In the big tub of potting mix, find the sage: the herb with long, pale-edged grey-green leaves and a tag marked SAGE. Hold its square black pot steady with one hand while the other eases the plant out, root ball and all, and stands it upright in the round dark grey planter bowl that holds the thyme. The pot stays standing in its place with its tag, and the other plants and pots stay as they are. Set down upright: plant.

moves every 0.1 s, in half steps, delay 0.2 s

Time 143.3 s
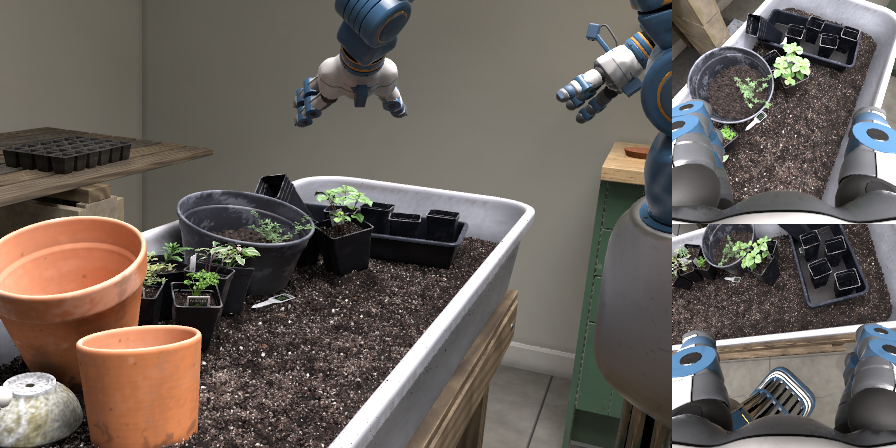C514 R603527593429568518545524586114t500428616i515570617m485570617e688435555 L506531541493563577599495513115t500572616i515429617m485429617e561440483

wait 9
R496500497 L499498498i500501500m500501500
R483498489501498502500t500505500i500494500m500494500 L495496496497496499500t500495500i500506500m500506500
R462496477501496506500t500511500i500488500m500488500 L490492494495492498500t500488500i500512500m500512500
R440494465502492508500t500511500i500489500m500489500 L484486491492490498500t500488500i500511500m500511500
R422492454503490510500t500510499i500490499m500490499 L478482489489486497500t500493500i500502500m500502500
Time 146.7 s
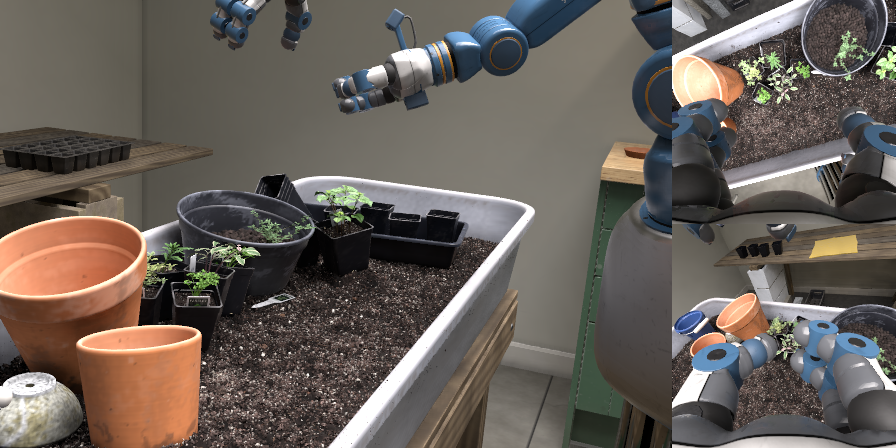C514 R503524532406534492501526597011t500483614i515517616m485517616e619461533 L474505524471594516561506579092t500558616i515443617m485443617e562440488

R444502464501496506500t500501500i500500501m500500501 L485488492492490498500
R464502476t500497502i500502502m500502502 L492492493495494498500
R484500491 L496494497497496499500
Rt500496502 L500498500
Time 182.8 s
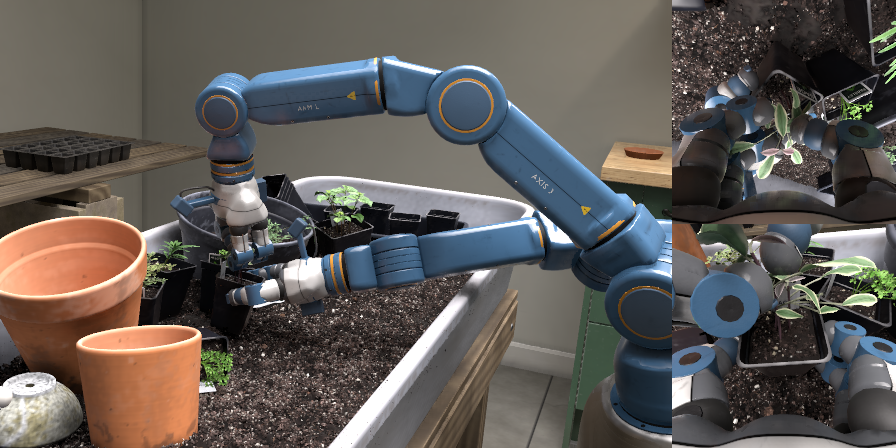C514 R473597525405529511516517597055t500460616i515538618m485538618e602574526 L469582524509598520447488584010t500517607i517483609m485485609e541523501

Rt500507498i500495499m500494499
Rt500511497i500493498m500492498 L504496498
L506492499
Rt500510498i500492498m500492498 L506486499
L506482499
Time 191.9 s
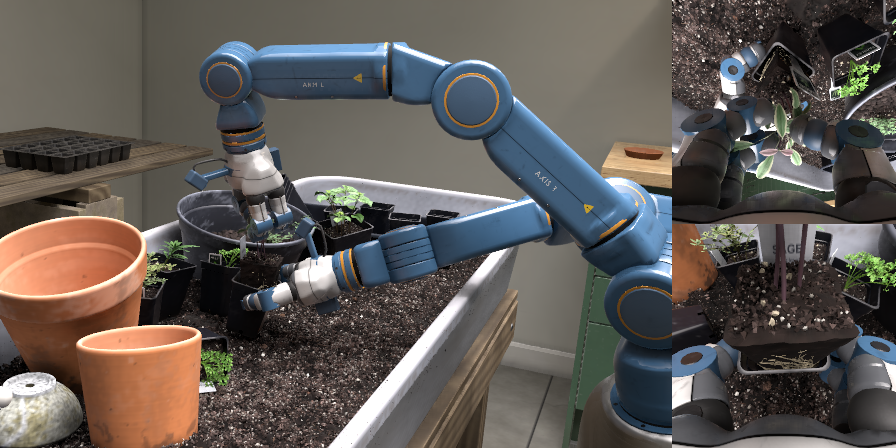C514 R479598524408537514519509598051t500462616i515535617m485536617e603564532 L476571523518596519448493585009t500516607i517484610m485485608e543521500

hold
hold
hold
hold
hold
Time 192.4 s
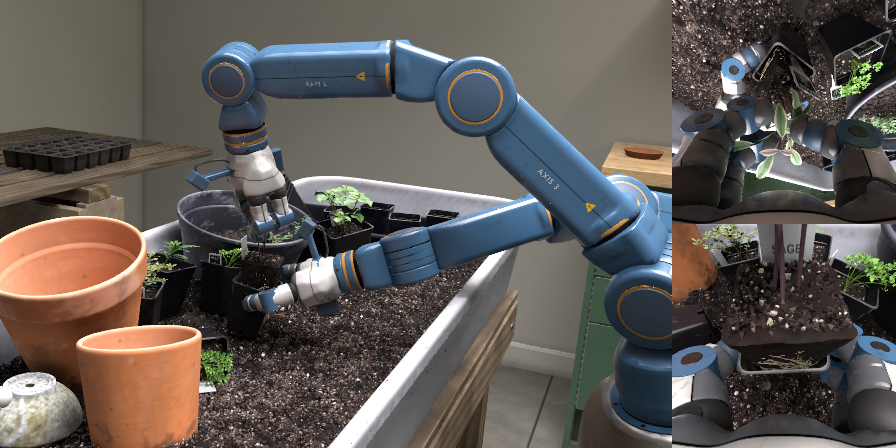C514 R479598524408537515519509598051t500462616i515535617m485536617e603563531 L477571523518596519448493585009t500516606i517484610m485485608e543520500

Lt500498499i497502499
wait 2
Rt500505499i500496499m501495499
Rt500501500i500499500m500499500
Rt500499500i500501500m500501500
Rt500499500i500501500m500502500
Rt500498500i500502500m500502500
Rt500498500i500502500m500503500
Rt500493500i500508500m500507500
Rt500486500i500514500m500512500
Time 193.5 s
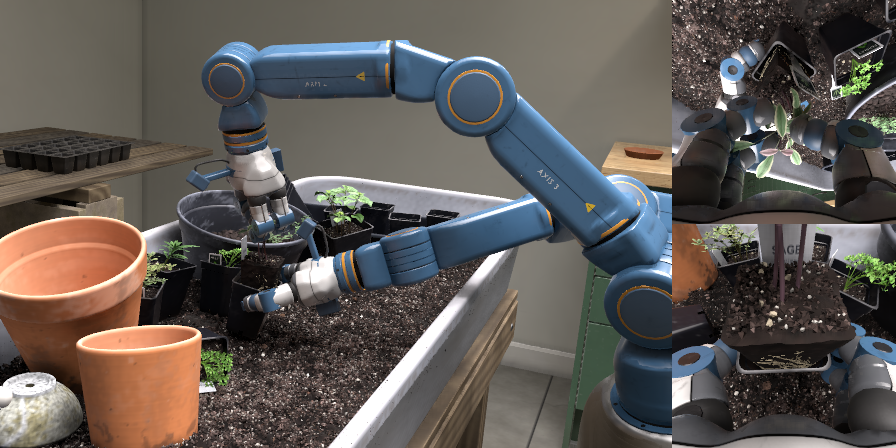C514 R479598524408537515519509598056t500459616i515538617m484539617e603563531 L477571523518596519448493585009t500516607i517484610m485485608e543520500

Rt500490500i500511500m500510500
hold
hold
hold
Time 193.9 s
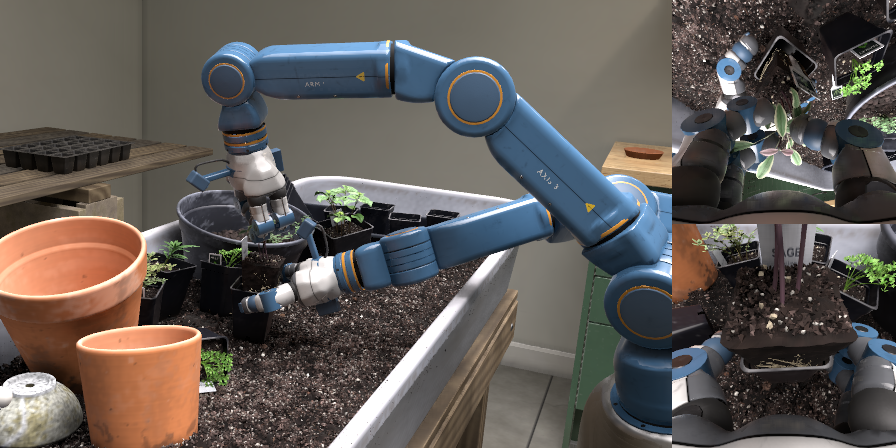C514 R479598524408537515519509598077t500449616i515549618m484548617e603563531 L477571523518596519448493585009t500516607i517484610m485485608e543520500

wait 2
R500488500504498507500
R500476500506496515500 L500500500
R501468502508494519500 L501502502
R499466503509494520500 L501504502
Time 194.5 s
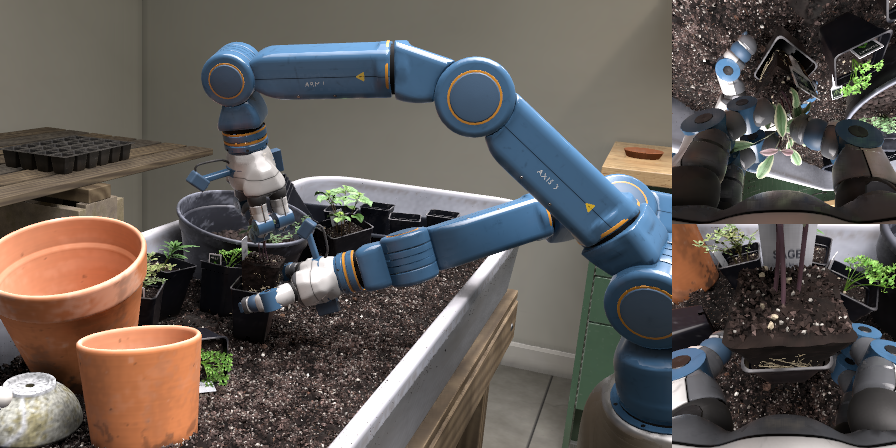C514 R479597524407535515518508598079t500448616i515550617m484550617e604562531 L477571523518596519448493585009t500516607i517484610m485485608e543520500

R495464503508492523500
R491468500508492523500 L502502499
R491476500507494517500 L502502499
R493482499505496513500 L500502500
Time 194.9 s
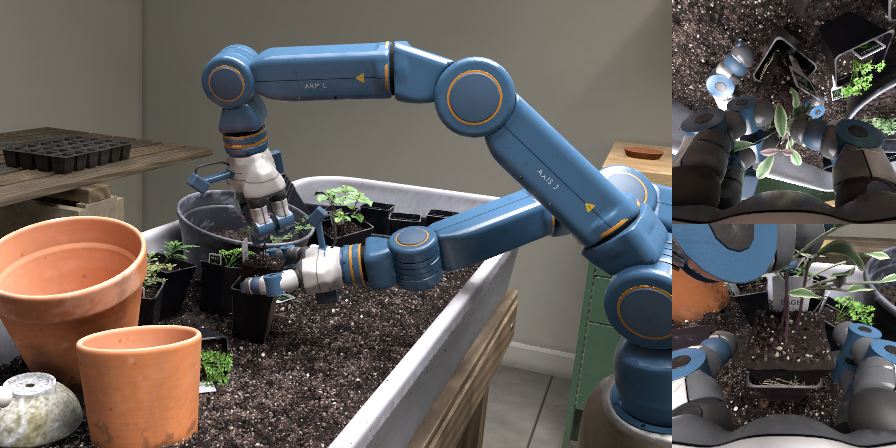C514 R479590524403519512513504599080t500448616i515550617m484550617e604560536 L477572523519596519448493585009t500516607i517484610m485485608e543520500

R496490502
hold
R500498500501500502500
hold
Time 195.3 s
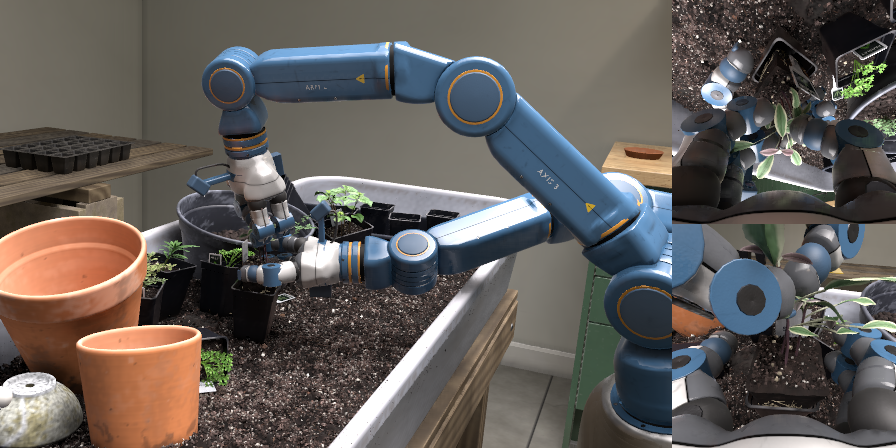C514 R477586525401509509509502600080t500448616i515550617m484550617e604563537 L477573523518596519448493585009t500516607i517484610m485485608e543520500

hold
Ri500492500
Ri500495501
Ri500497502
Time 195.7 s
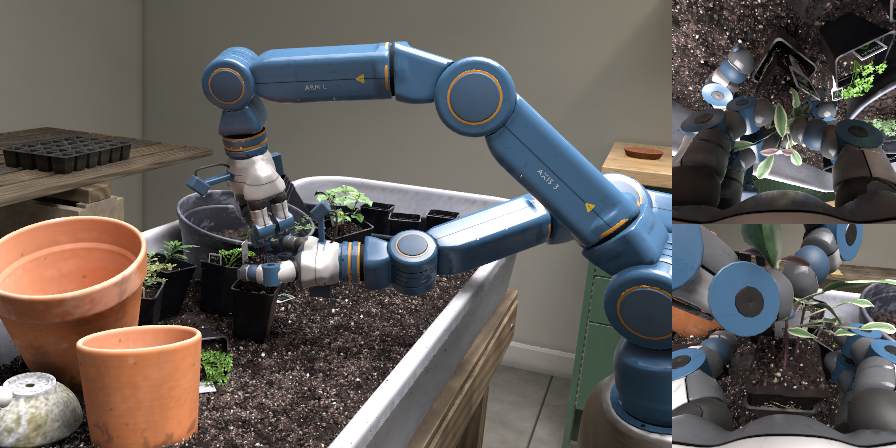C514 R477586525401509509509502600080t500448616i515550617m484550617e604564537 L477573523518596519448493585009t500516607i517484610m485485608e543520500

Ri500497501 Li498503499m500501500
Ri500496501
hold
Ri500496501
Ri500496501
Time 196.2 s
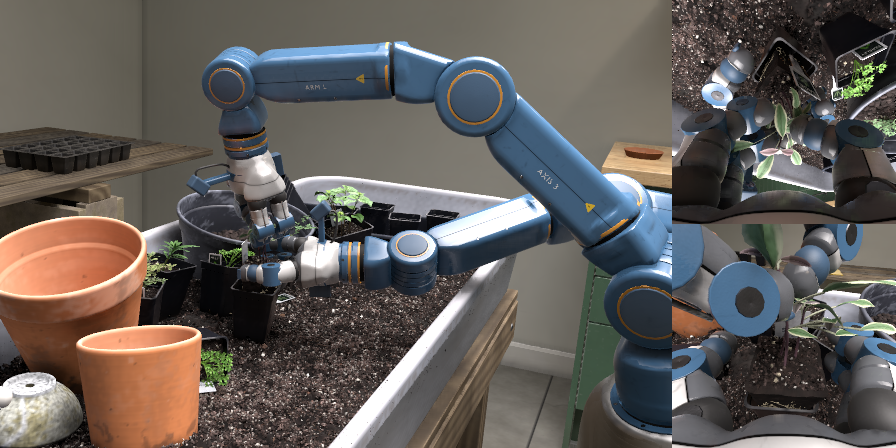C514 R477586525401509509509501600077t500448616i515545619m484550617e604564537 L477573523518596519448493585009t500516607i517484610m485485609e543520500

Ri500495501
Ri500495500
Ri500494500
Ri500494500
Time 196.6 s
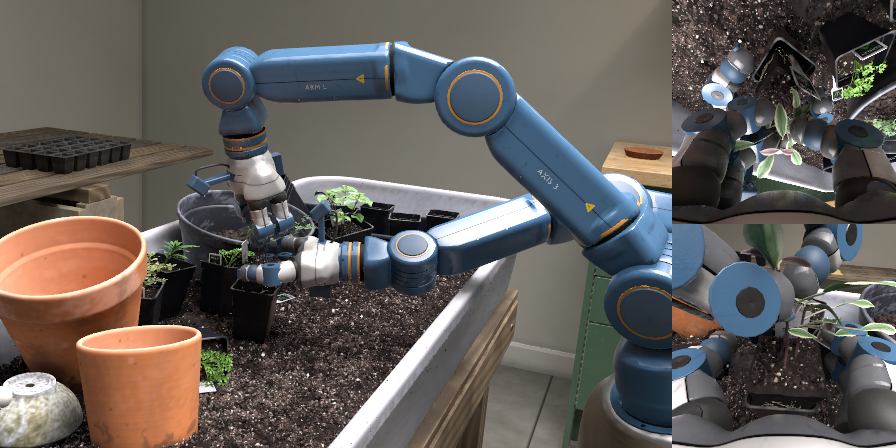C514 R477586525401509509509501600075t500448616i515540620m484550617e604564537 L477573523518596519448493585009t500516607i517484610m484485609e543520500

Ri500494500
R502498499i500494500
R504498500i500494499
R506498499i500494499
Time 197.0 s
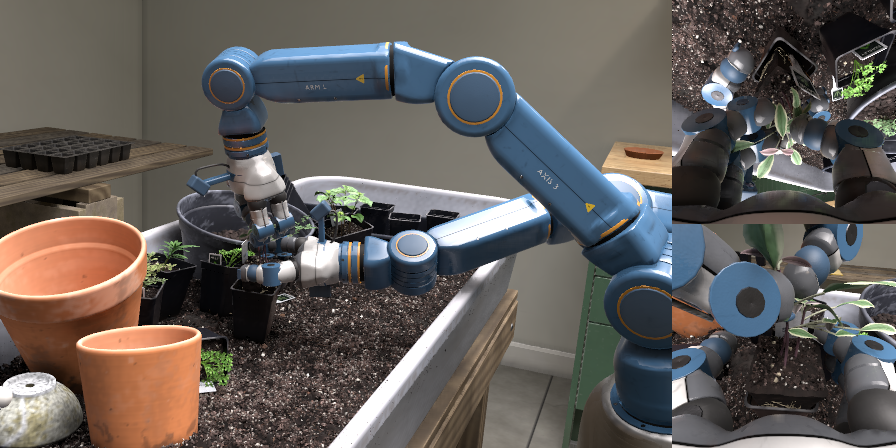C514 R477586525401509509509501600072t500448616i515534620m484550617e604564537 L477573523518596519448493585009t500516607i517484610m484485609e543520500

Ri500494499
Ri500494499
Ri500494499
Ri500494499
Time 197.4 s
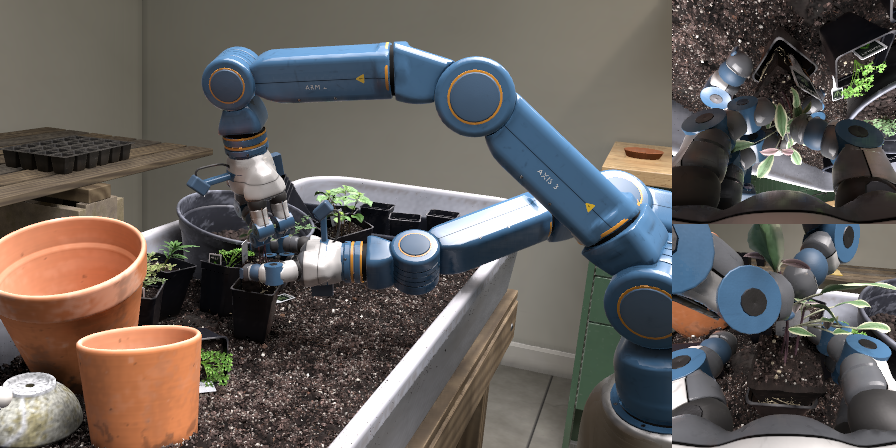C514 R478586525401508509509501600069t500448616i515529619m484550617e605563538 L477573523518596519448493585009t500516607i517484610m484485609e543520500

Ri500495499
hold
R500498500
R498498501
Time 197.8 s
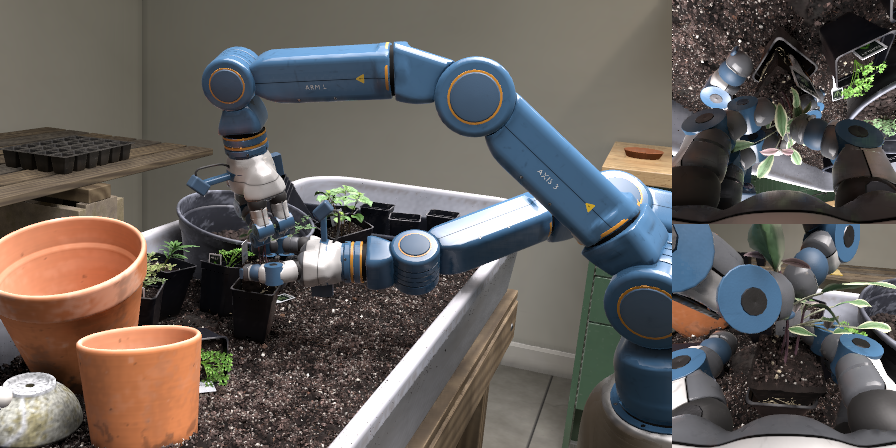C514 R478586525401509509509501600065t500448616i515522618m484550617e605563538 L477573523518596519448493585009t500516607i517484610m484485609e543520500

R497498499
R497500499
R496498500
R494498501
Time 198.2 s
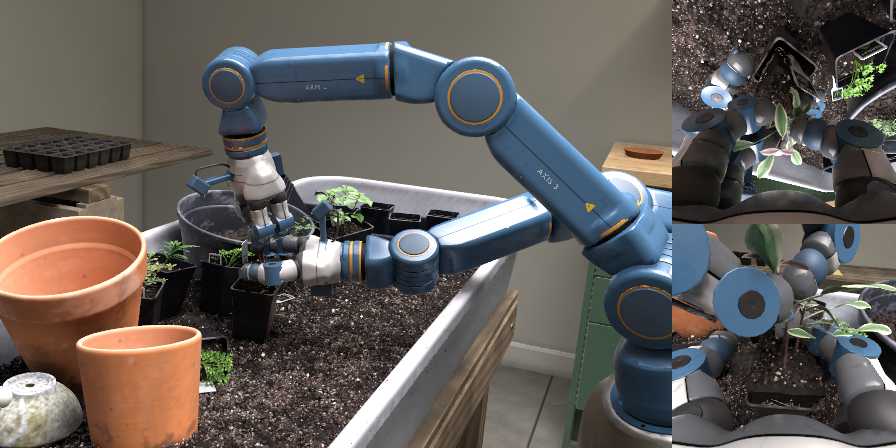C514 R477586525401509509509501600065t500448616i515520618m484550617e604563537 L477573523518596519448493585009t500516607i517484610m484485609e543520500

R496498500
R496498502
hold
hold
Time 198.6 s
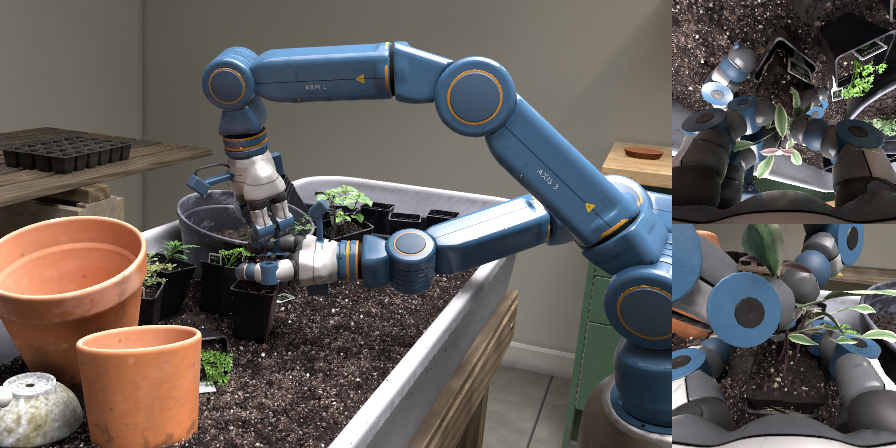C514 R476585525401509509509501600064t500448616i515520618m484550617e604564536 L477573523518596519448493585009t500516607i517484610m484485609e543520500

hold
hold
Rt500506500i500507501m500494500
Rt500501500i500528500m500499500
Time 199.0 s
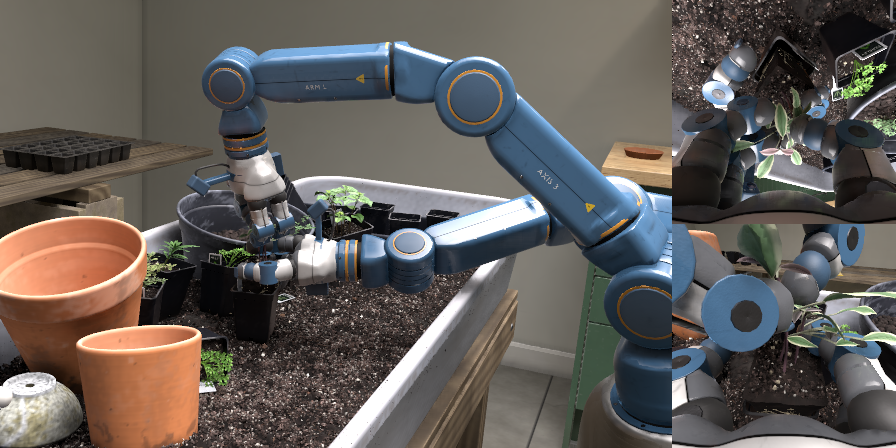C514 R476585525401509509509501600064t500448616i515520618m484550617e604564536 L477573523518596519448493585009t500516607i517484610m484485609e543520500

R502500499
hold
Ri500513498
Ri500507499
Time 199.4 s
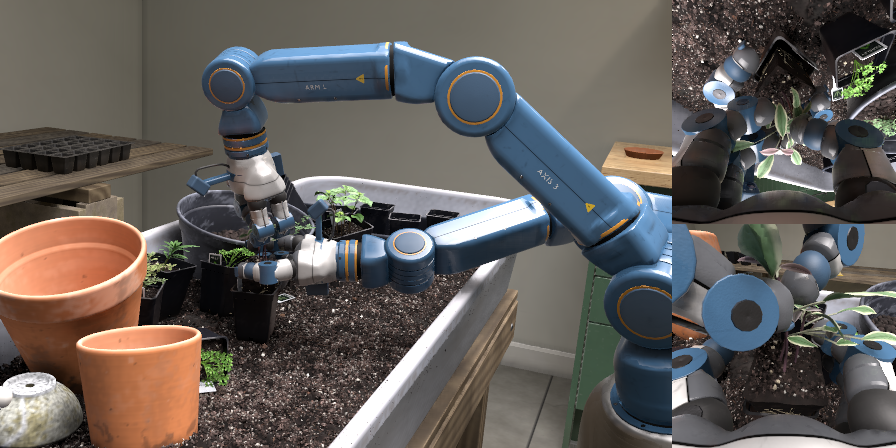C514 R476586525401509509509501600070t500450616i515537619m484548617e604564536 L477573523518596519448493585009t500516607i517484610m484485609e543520500

hold
Lm502501499
R502498499
R504500500
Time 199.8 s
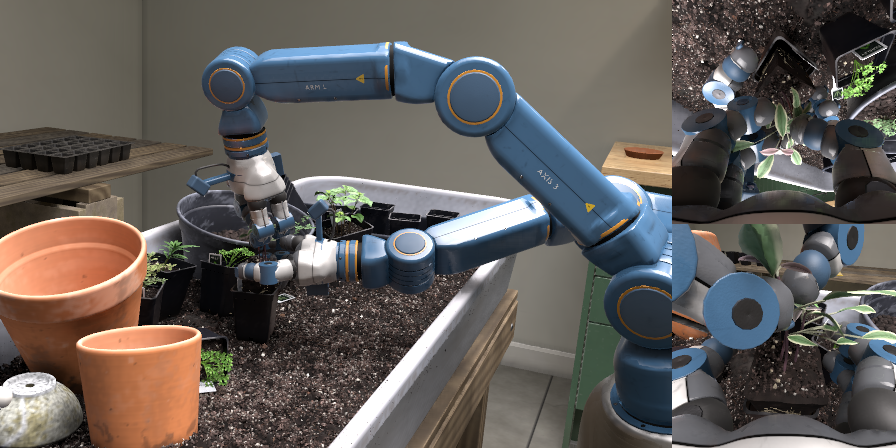C514 R476585525401509509509501600077t500449616i515549617m484549617e604564536 L477573523518596519448493585009t500516607i517484610m484485609e543520500

hold
hold
R502498499
hold
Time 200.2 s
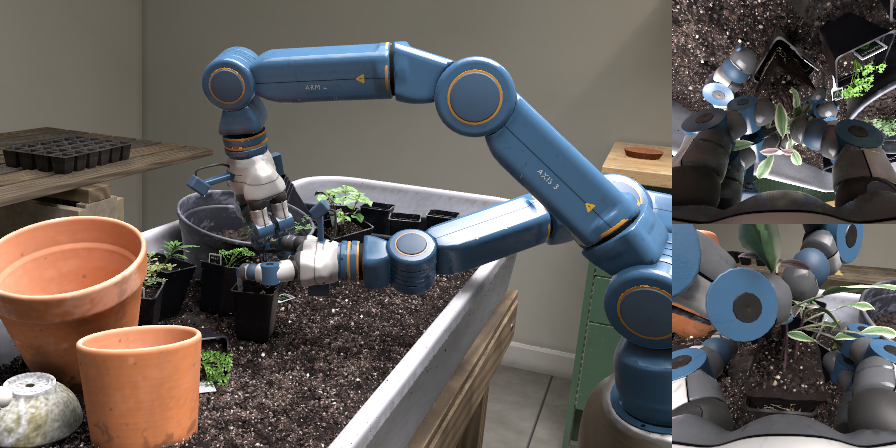C514 R477586525401509509509502600077t500449616i515549617m484549617e604564537 L477573523518596519448493585009t500516607i517484610m485485608e543520500

R503498501
hold
R503500501 Li498503498m500501500
R504500498
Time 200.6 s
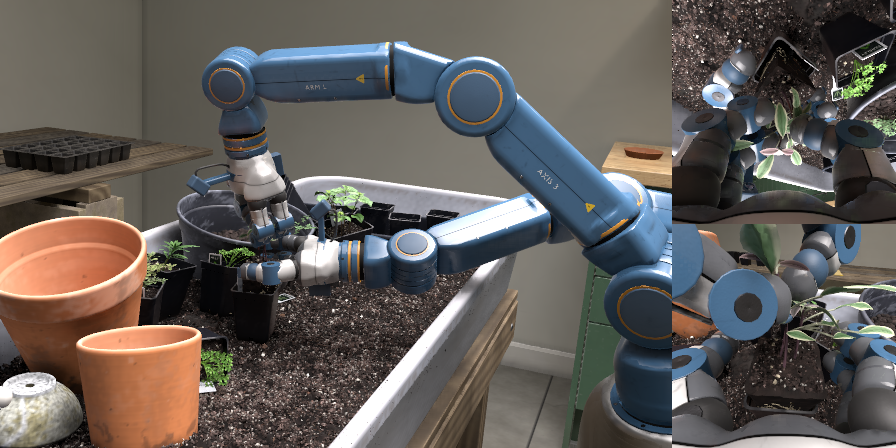C514 R477586525401509509509501600077t500449616i515550617m484549617e604563537 L477573523518596519448493585009t500516607i517484610m485485608e543520500

hold
hold
hold
R506510499499502494500
R512522498498506488500
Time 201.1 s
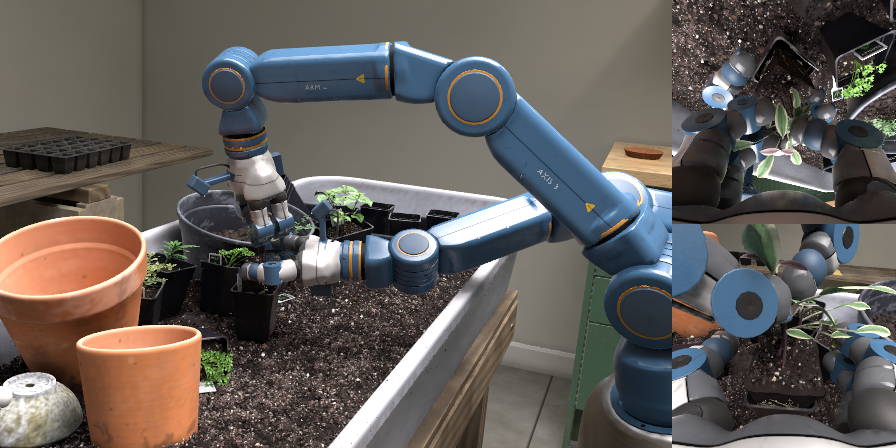C514 R477586525401509509509501600077t500449616i515550617m484549617e604563538 L477573523518596519448493585009t500516607i517484610m485485609e543520500

R516528496496508484500
R514530497495508482500
R511530499495508482500
R508530498495508482500
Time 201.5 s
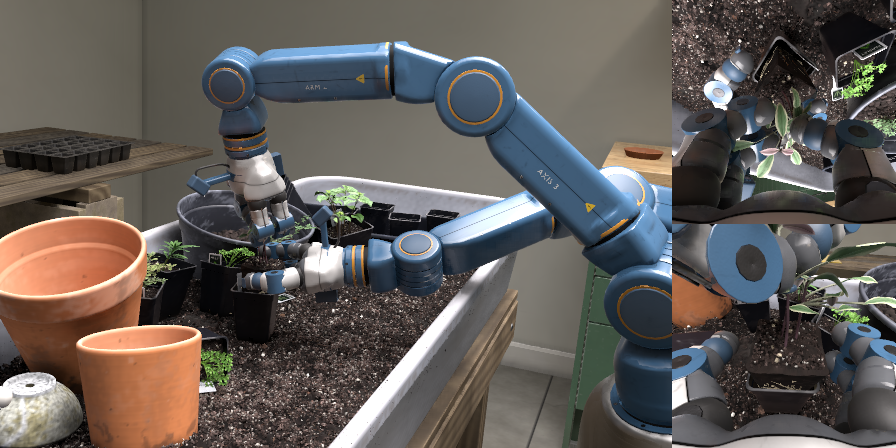C514 R479590524402516512513502599077t500449616i515550617m484549617e605560537 L477573523518596519448493585009t500516607i517484610m485485609e543520500

R505528497495508482500
R504528500498508483500
R504526498497506486500
R504520498498506488500
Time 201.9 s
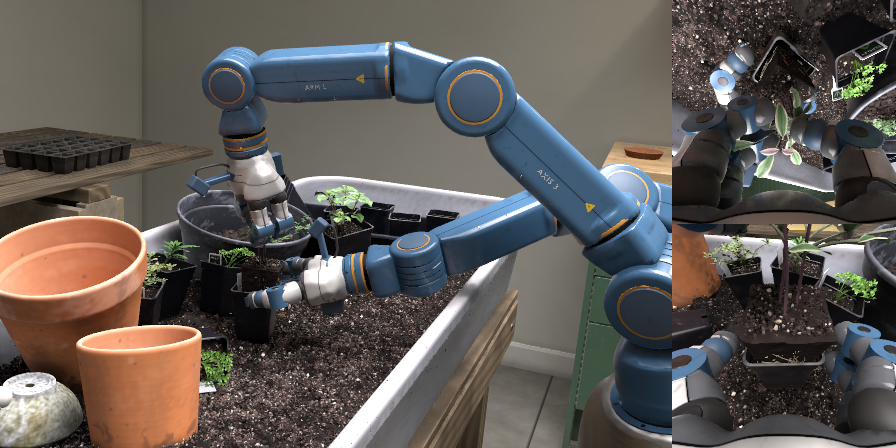C514 R481596524406530517519504598077t500449616i515550617m484549617e604559534 L477573523518596519448493585009t500516607i517484610m485485609e543520500

R502508499
R502502499
hold
hold
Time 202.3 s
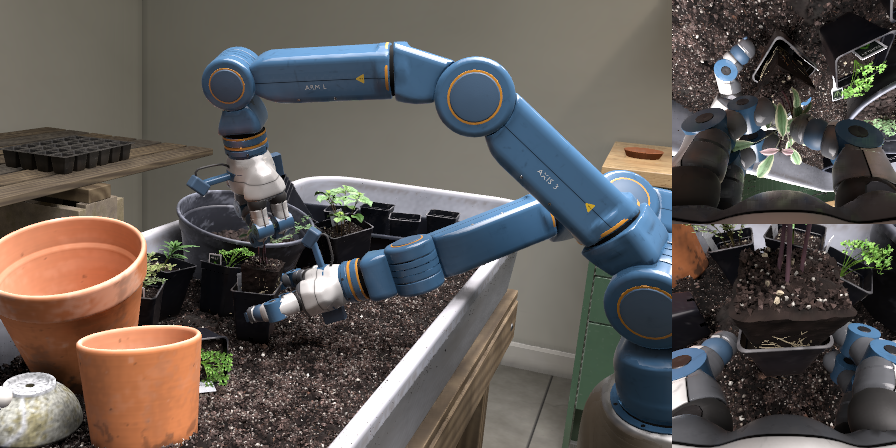C514 R482601524410538520524504597077t500449616i515550617m484549617e604561531 L477573523518596519448493585009t500516607i517484610m485485609e543520500

Rt500503500i500497500m500497500
Rt500505500i500495500m500495500
Rt500505500m500495500
Rt500505500i500495500m500495500
Rt500505500i500495500m500495500
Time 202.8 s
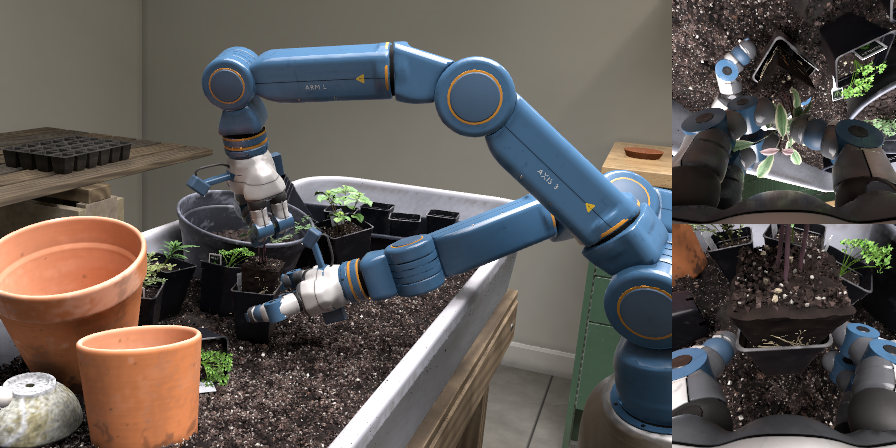C514 R482601524410538521524504597074t500451616i515548617m484547617e604561531 L477573523518596519448493585009t500516607i517484610m485485609e543520500

Rt500505500i500495500m500495500
Rt500505500i500495500m500495500
Rt500505500i500495500m500495500
Rt500505500i500495500m500495500
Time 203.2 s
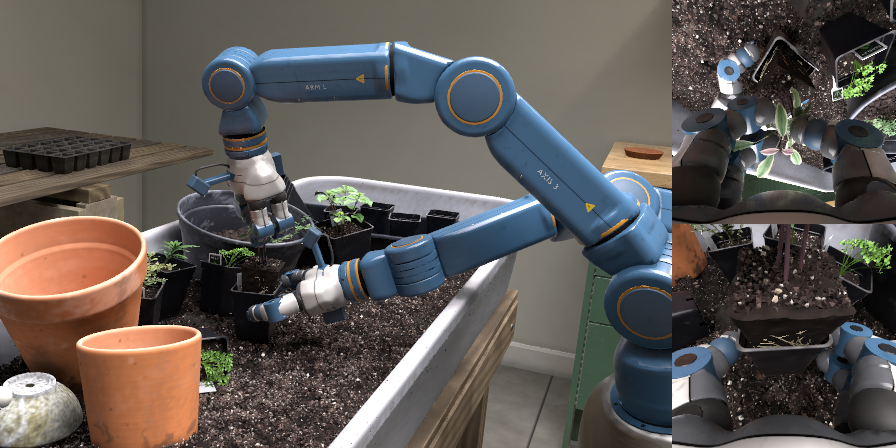C514 R482601524410538521524504597063t500457616i515543617m484542617e604561531 L477573523518596519448493585009t500516607i517484610m485485609e543520500

Rt500505500i500495500m500495500
Rt500500499i500498500m501500500
Rt500503499i500498499m500498499
Rt500507498i500495499m500495499
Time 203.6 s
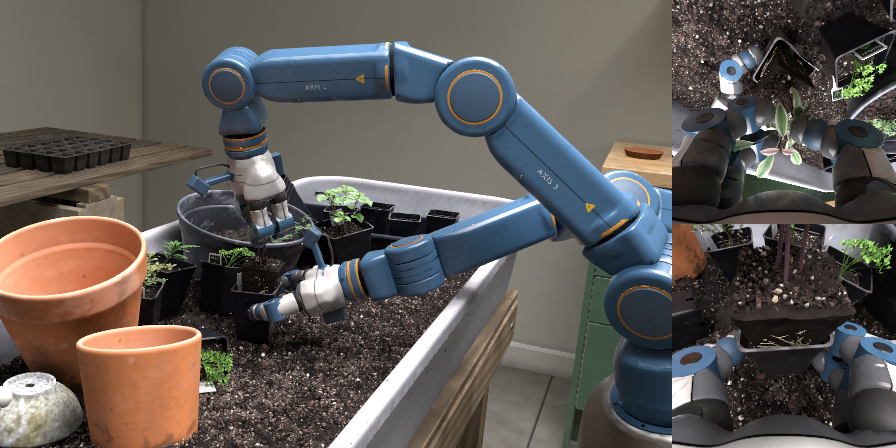C514 R482601524410538521524504597054t500461616i515538618m484537617e604561531 L477573523518596519448493585009t500516607i517484610m485485609e543520500

Rt500510498i500493499m500493499
Ri500493499m500493499
Rt500509498i500492498m500492498
Rt500509498i500492498
hold
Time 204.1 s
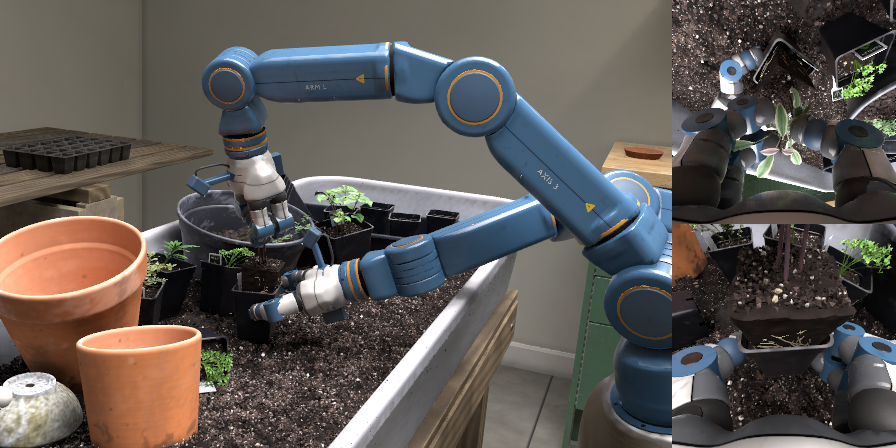C514 R482601524410538521524504597051t500463615i515537617m485536617e604561531 L477573523518596519448493585009t500516607i517484610m485485609e543520500

hold
L501492502
L502484504498498501500
L500480504496498502500
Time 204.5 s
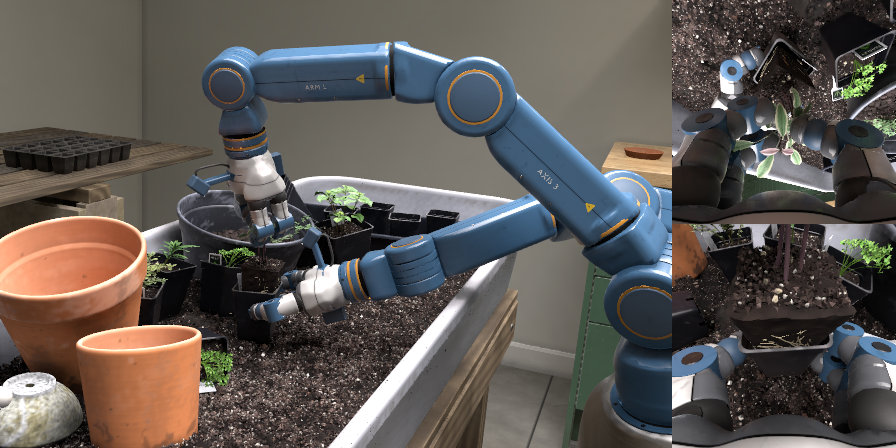C514 R482601524410538521524504597050t500463615i515536617m485536617e604561531 L477573523518596519448493585009t500516607i517484610m485485609e543520500

L499480503
L499480503
L498478501498500501500i499502499m500501499
L498478501
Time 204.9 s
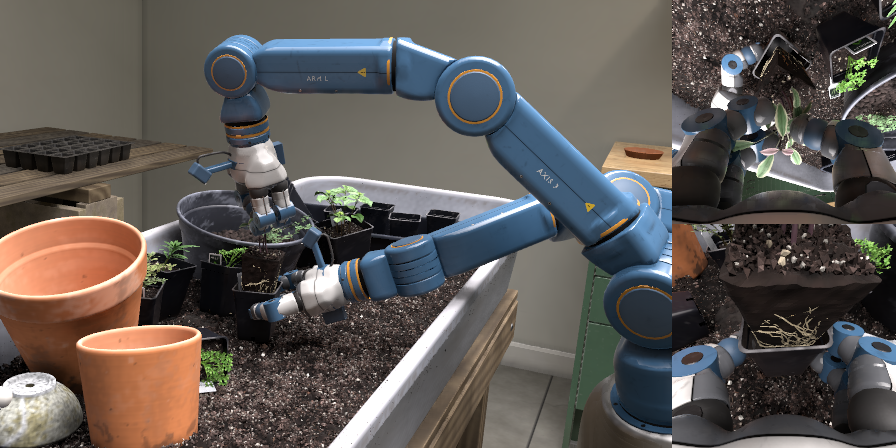C514 R482601524410538521524504597050t500463615i515536617m484536617e604561531 L477569524518597517447494585009t500516607i517484610m485485609e544520501

L498480501
L500488500
hold
L500498500
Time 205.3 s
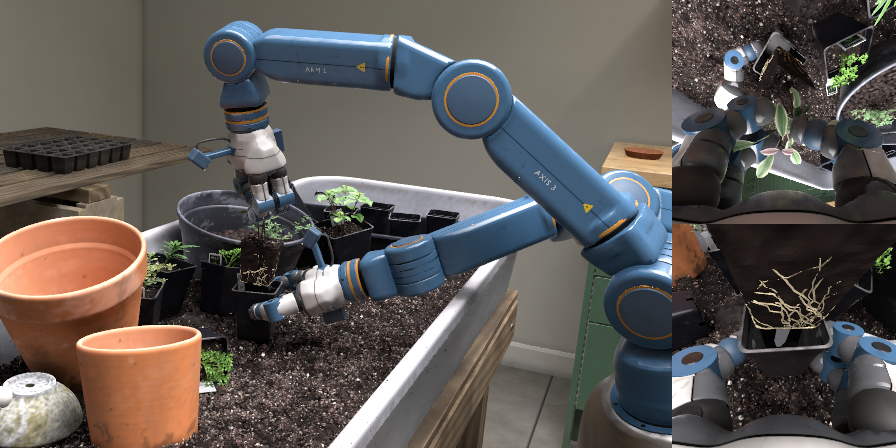C514 R482601524410538521524504597050t500463615i515536617m484536617e604561531 L476565525517597517447495585009t500516607i517484610m485485609e543521501

hold
hold
L498498501
L496498502
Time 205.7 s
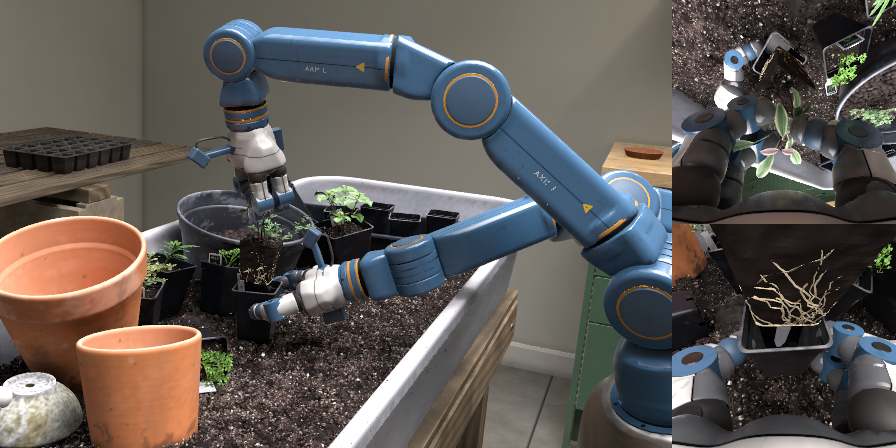C514 R482601524410538521524504597050t500463615i515536617m484536617e604561531 L476564525517597517447495585009t500516607i517484610m485485609e542522501

L496500502
L496500502
L496498502
hold
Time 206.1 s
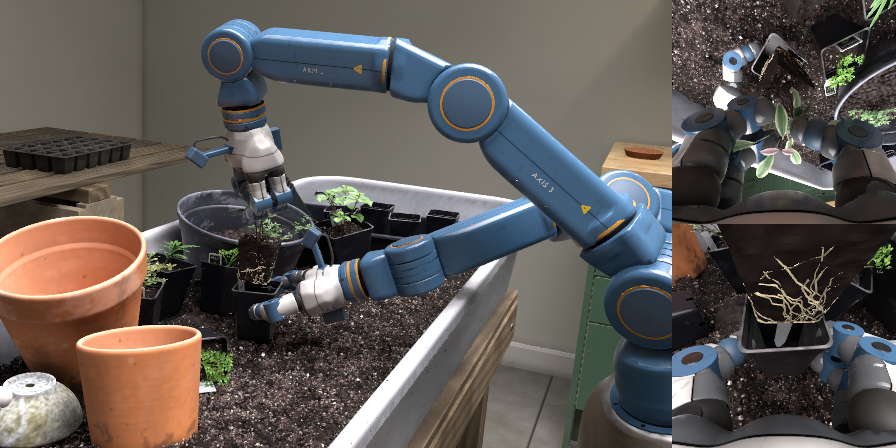C514 R482601524410538521524504597050t500463615i515536617m484536617e604561531 L475565525517597517447495585009t500516607i517484610m485485609e542523502

hold
hold
L499498498
L497498499
hold
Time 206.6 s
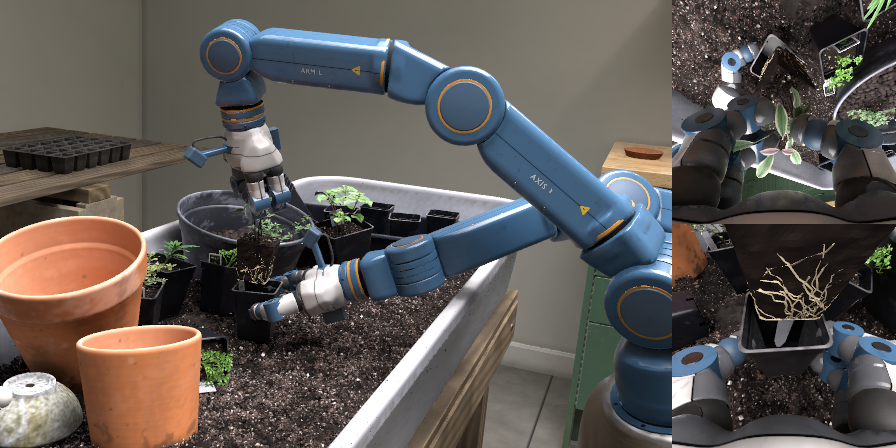C514 R482601524410538521524504597050t500463615i515536617m484536617e604561531 L475564525517597517447495585009t500516607i517484610m485485609e541524502

L498500501
hold
L497498499
hold
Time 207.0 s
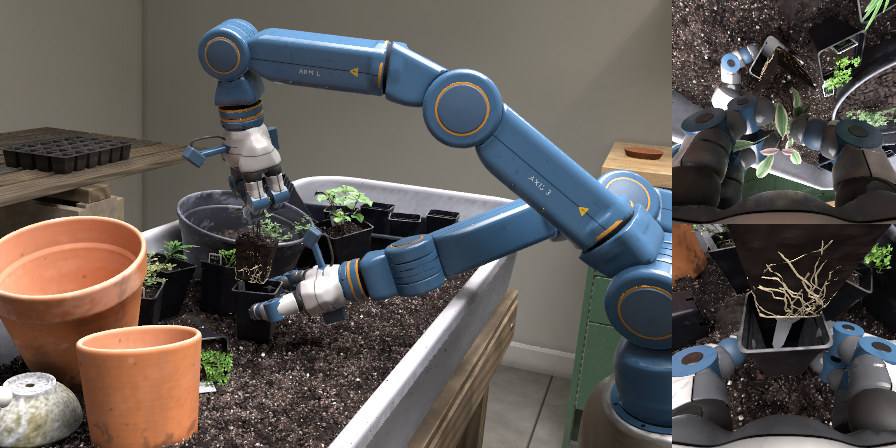C514 R482601524410538521524504597050t500463615i515536617m484536617e604561531 L474564525517597517447495585009t500516607i517484610m485485609e540524502

hold
L502498499501500502500
hold
hold
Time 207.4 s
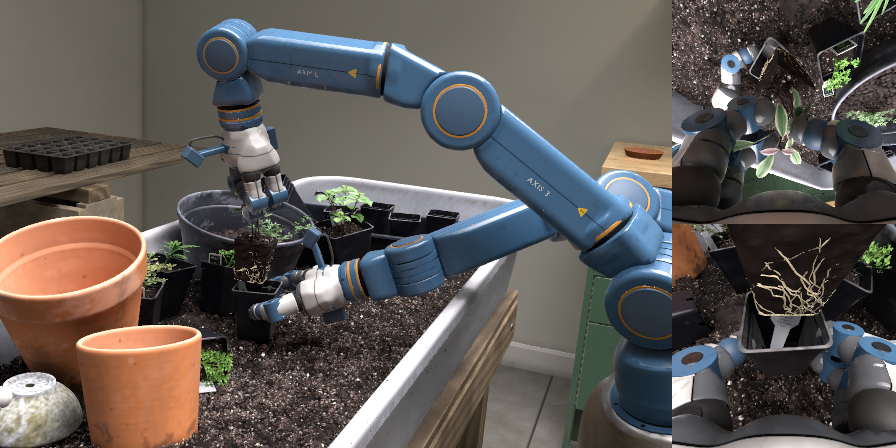C514 R482601524410538521524504597050t500463615i515536617m484536617e604561531 L474564525517597517447495585009t500516607i517484610m485485609e540525502

Rt500507499i500494499m500495499 L502494499
Rt500502500i500498500m500498500 L503488501
Rt500499500i500501500m500501500 L504484500
Rt500499500i500501500m500501500 L504486500
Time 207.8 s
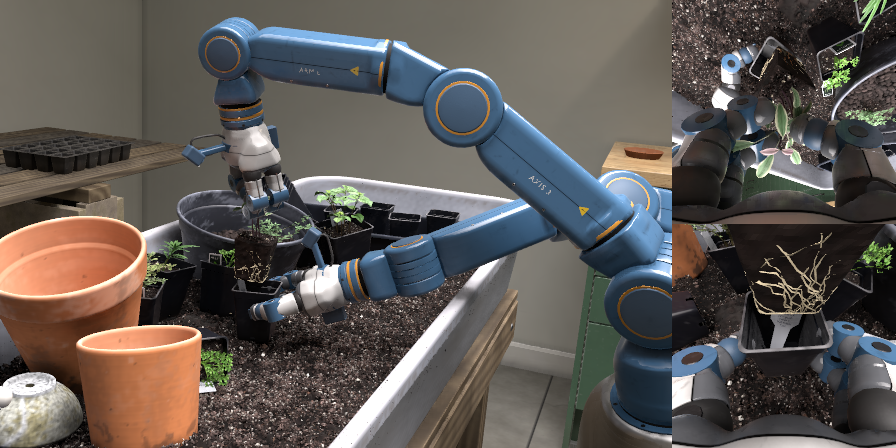C514 R482601524410538521524504597051t500463616i515536617m484536617e604561531 L474564525517597517447494585009t500516607i517484610m485485609e540524502

Rt500499500i500502500m500502500 L506482499
Rt500498500i500502500m500502500 L508476498
Rt500494500i500506500m500506500 L509476500
Rt500487500i500512500m500512500 L507482501
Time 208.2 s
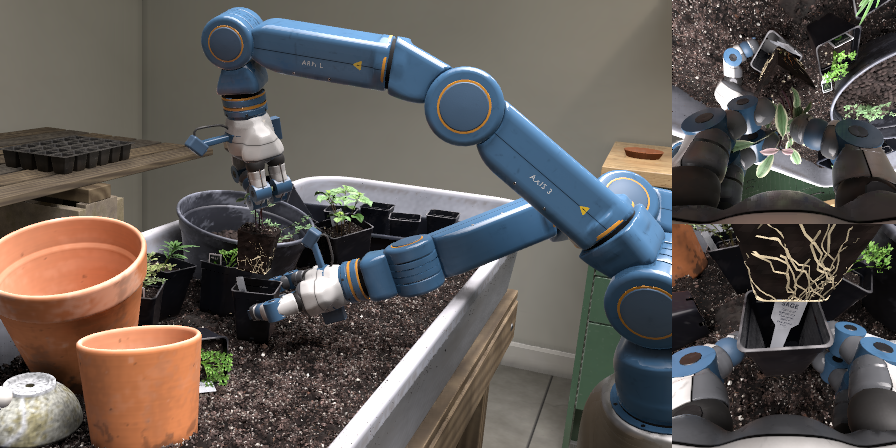C514 R482601524410538521524504597055t500461616i515539617m485538617e604561531 L475560525517597517447494585009t500516607i517484610m485485609e541524502

Rt500489500i500510500m500510500 L504490500
Rt500493500
hold
Ri500501500
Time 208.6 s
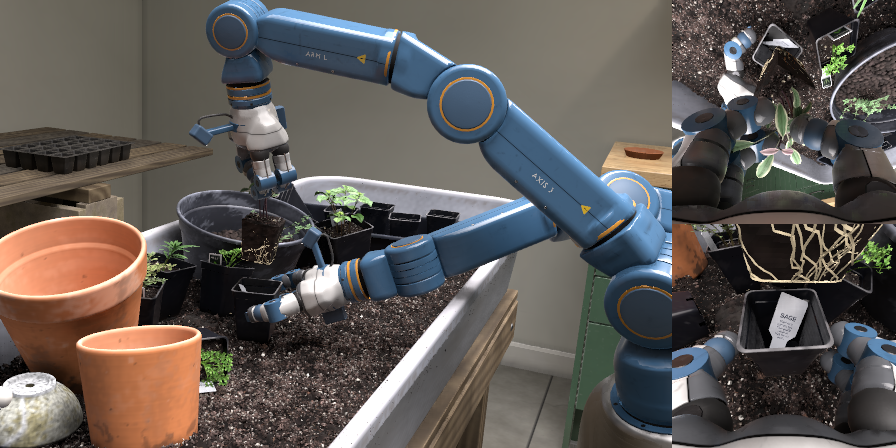C514 R482601524410538521524504597074t500450616i515548617m485547617e604561531 L477557525517597517447494585009t500516607i517484610m485485609e541523502

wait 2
R519494497
R536488494
R545484496 L502498499
R553482496499500498500
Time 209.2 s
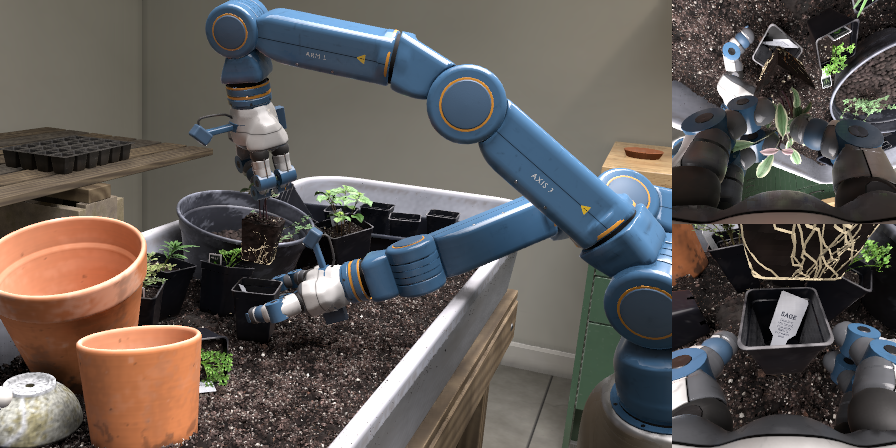C514 R483600524410538520524503597077t500449616i515549617m485549617e604559532 L476557525517597517447494585009t500516607i517484610m485485609e541523502

R560470501
R565456510
R567442518
R568434524
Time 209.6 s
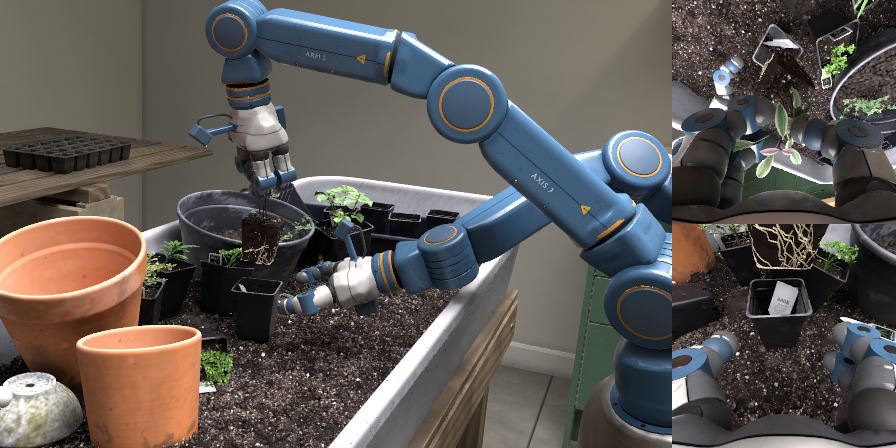C514 R495596523410538520523504597077t500449616i515549617m485549617e610546540 L477557525517597517447494585009t500516607i517484610m485485609e541523502

R571434530
R572438536500500500500
R572444545
R573450551
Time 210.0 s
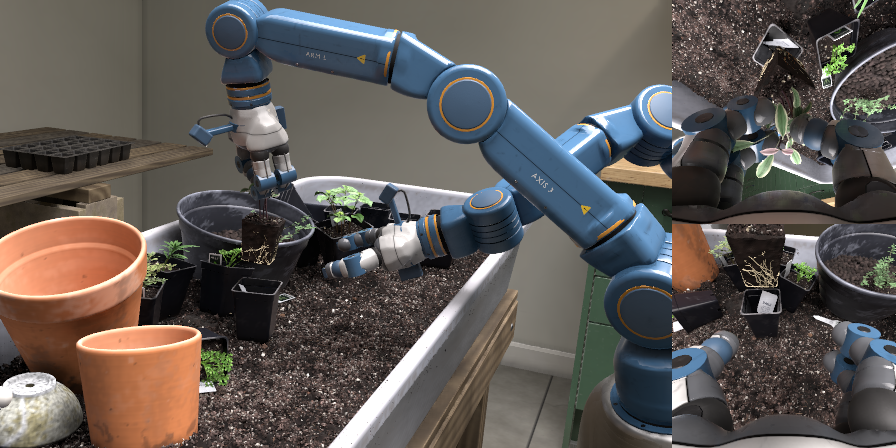C514 R510582528410538520523504597077t500449616i515549617m485549617e622529549 L477557525517597517447494585009t500516607i517484610m485485609e541523502

R573460558501500502500
R574470564
R572478570 Lt500497498i498502499
R569484572499500503500
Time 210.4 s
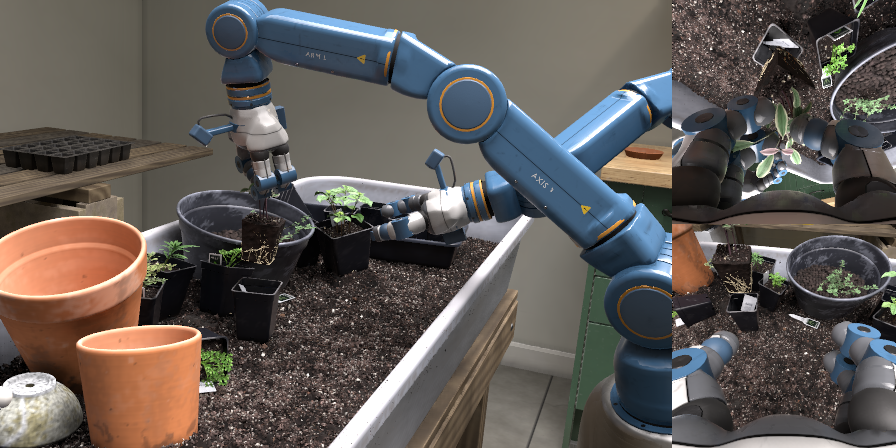C514 R526572539409537520523504597077t500449616i515549617m485549617e638517558 L477557525517597517447494585009t500516607i517484610m485485609e541523502

R568488575
R568488575501500502500
R570486574
R570488574501500502500
